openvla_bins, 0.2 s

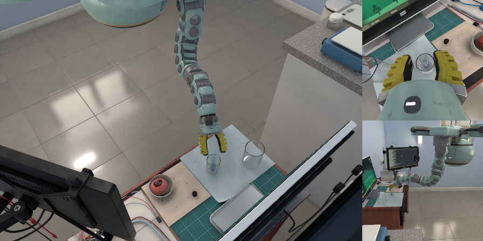R 116 107 987, 16 98 -8, -99 15 -7, 43. Camera 1711, -4 -63 -77

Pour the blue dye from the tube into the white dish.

129 138 127 128 128 128 95
